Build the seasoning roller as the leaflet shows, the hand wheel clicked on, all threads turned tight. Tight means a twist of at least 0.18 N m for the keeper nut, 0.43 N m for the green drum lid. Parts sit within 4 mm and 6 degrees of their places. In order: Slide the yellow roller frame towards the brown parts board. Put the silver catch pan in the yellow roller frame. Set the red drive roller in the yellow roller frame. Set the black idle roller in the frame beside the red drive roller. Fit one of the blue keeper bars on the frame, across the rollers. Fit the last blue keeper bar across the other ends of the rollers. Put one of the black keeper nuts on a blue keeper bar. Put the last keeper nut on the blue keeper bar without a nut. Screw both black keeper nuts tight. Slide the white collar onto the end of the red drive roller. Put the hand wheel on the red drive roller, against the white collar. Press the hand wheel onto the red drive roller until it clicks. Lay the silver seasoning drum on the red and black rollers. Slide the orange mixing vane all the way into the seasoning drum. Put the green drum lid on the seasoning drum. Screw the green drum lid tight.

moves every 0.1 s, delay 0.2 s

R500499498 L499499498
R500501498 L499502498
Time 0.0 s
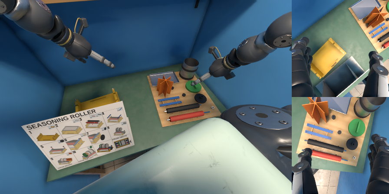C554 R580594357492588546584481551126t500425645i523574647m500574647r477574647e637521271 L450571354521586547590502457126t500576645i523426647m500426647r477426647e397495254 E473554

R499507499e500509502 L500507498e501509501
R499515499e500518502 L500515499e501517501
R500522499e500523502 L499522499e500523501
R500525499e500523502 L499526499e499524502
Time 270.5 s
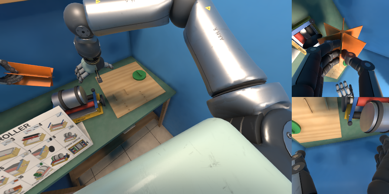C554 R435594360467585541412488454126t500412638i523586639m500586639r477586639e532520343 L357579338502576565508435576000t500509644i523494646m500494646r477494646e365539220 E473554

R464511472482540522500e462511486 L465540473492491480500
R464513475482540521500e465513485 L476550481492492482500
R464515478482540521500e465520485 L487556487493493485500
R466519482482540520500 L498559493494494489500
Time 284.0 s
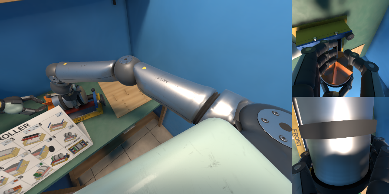C554 R390635351461585536465450579113t500433646i523564647m500564647r477570647e492558322 L348637336530580551467458585014t500517645i523485646m500485646r477485647e369559238 E473554

L522498507
L522499508
Ri500473502m500471502r500492503 L521500508
L517499506
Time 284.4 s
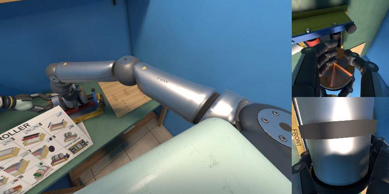C554 R390635351461585536465450579113t500433646i523564647m500564647r477570647e491558322 L356638341530580551467458585014t500517645i523485646m500485646r477485647e370560238 E473554

L509498502
hold
hold
hold
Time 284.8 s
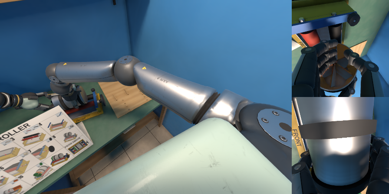C554 R390635351461585536465450579113t500433646i523564647m500564647r477571647e491558322 L361638343530580551467458585014t500517645i523485646m500485646r477485647e370561238 E473554

hold
hold
hold
Rt500536502i500477503m500475503r500492503 Lt500501500i500499500m500499500r500499500
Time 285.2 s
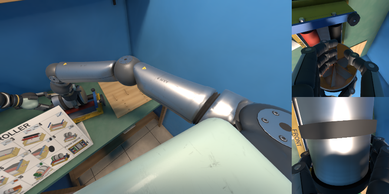C554 R390635351461585536465450579113t500433646i523564647m500564647r477571647e491558322 L361638343530580551467458585014t500517645i523485646m500485646r477485647e370561238 E473554

Rt500515503i500490502m500490502r500497501 Lt500504500i500495500m500495500r500496500
Rt500499500i500501500m500501500r500500501 Lt500508500i500492500m500492500r500492500
Rr500501500 Lt500508500i500492500m500492500r500492500
Ri500501500m500501500
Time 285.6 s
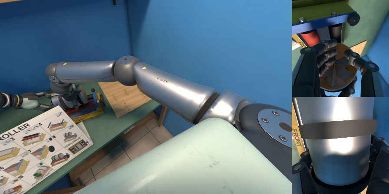C554 R390635351461585536465450579115t500432646i523564647m500565647r477572647e491558322 L361638343530580551467458585018t500519645i523483646m500483646r477483647e370561238 E473554

Rt500500501r500499500
Rt500499501i500502500m500502500r500501500
Rt500494500i500507500m500507500r500505498
Rt500490497i500510498m500510498r500509495
Rt500486494i500512496m500511496r500512492
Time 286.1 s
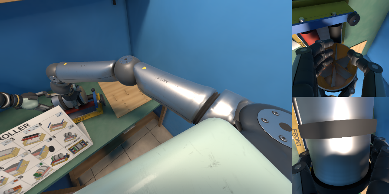C554 R390635351461585536465450579120t500429646i523566647m500567647r477575646e492559322 L361638343530580551467458585032t500525645i523476647m500476646r477476647e370561238 E473554

Rt500489493i500510495m500510495r500511492
Rt500494496r500505496
Ri500504498r500501500
Rr500497502
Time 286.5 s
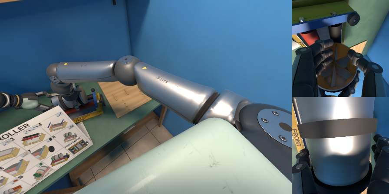C554 R390635351461585536465450579126t500418642i523579644m500579644r477586639e492559322 L361638343530580551467458585032t500526645i523476647m500476646r477476647e370561237 E473554

R502498499 L501498499
R507489495r500496502 L493494493
R512477490r500497502 L483487485
R518464484 L474477476499498500500
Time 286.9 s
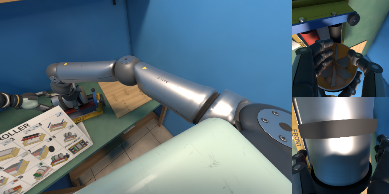C554 R390635351461585536465450579126t500415639i523583642m500583642r477586639e492559322 L361638343530580551467458585032t500526645i523476647m500476646r477476647e370561237 E473554

R522454479 L471469470498496499500
R526451475501498498500e511473512 L491460473493489496500
R528453472501494496500e510471509 L520455481487480494500
R531461465503485492500e511463506 L542456490485477494500
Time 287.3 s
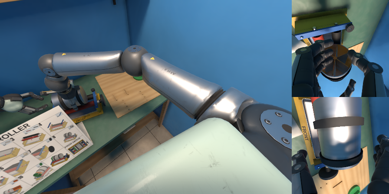C554 R396621345460584536466450579126t500415639i523583642m500583642r477584641e498552329 L350629333529581551465460584032t500526645i523476647m500476646r477476647e367556231 E473554

R534472459504477489500e511452502 L551462496487478495500
R536481455505472487500e512444497 L555465500488479495500e501481507
R536489453505470486500e510454494 L555468501489479496500e504470513
R536495450505469487500e508464493 L557470503490479496500e507463518
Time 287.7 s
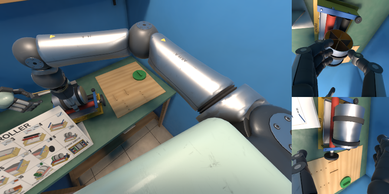C554 R409605330461586532445450567126t500415639i523583642m500583641r477583641e504536333 L363611328521588543436479574032t500526645i523476647m500476646r477476647e365550225 E473554

R536498448504468488500e507469492 L559471503490479496500e511459523
R536501450504468489500e505479494 L558473504491480497500e515456527
R535503450504467489500e502489496 L558474505491480498500e521453529
R534505450504466490500e499494496 L558475505492479498500e528450531
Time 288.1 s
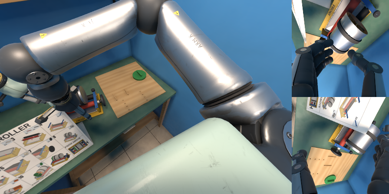C554 R424602309465591523414459530126t500415639i523583642m500583641r477583641e509518330 L387598330514593535415493553032t500526645i523476647m500476646r477476647e368535231 E473554

R534508449503465491500e497496496 L559475506492478498500e534452533
R534510450503463492500 L559477506492477499500e540456536
R532512452503462493500 L559480506492476500500e545460536
R525513463502467495500 L549486505493478500500e544468530
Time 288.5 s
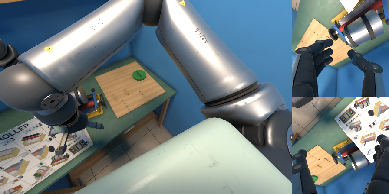C554 R438604287469594512406472481126t500415639i523583642m500583641r477583641e508514328 L411588332507596527403500524032t500526645i523476647m500476646r477476647e379514244 E473554

R516512476501475496500 L537492504495481500500e536479523
R508508487501485498500 L522497502497487500500e522490515
R503503495500494499500
L500500499
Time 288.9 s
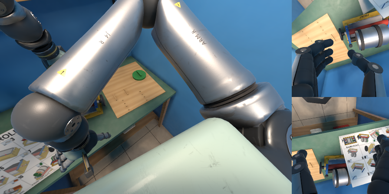C554 R448610271473596502425481437126t500415639i523583642m500583641r477583641e505514326 L432582335499598518400500492032t500526645i523476647m500476646r477476647e396499257 E473554

hold
hold
hold
B501500498
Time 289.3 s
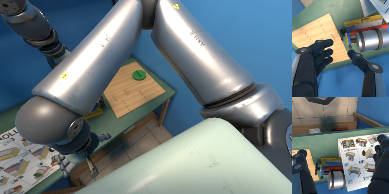C554 R449611270474597501428481433126t500415639i523583642m500583641r477583641e505515326 L434582335498599517401500488032t500526645i523476647m500476646r477476647e399499258 E473554

B503500491
B506501481
B510502469
B514502458
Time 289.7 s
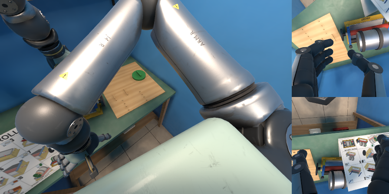C554 R449611270474597501428481433126t500415639i523583642m500583641r477583641e505515327 L434582335498599517401500488032t500526645i523476647m500476646r477476647e398499258 E473554

B517502448
B519502441
B522502433
B524502427
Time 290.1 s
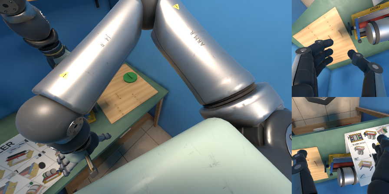C554 R449611270474597501428481433126t500415639i523583642m500583641r477583641e505515327 L434582335498599517401501488032t500526645i523476647m500476646r477476647e399499259 E473554

B525503424
B525503421
R501499499 B525502421
B525502423
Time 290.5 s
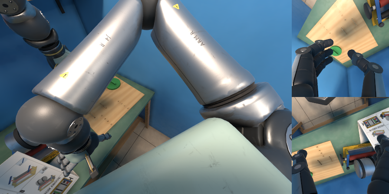C554 R449611270474597501428481433126t500415639i523583642m500583641r477583641e505515326 L434582335498599517401500488032t500526645i523476647m500476646r477476647e399499258 E473554

B524502427
B522502431
B519502440
B517502448
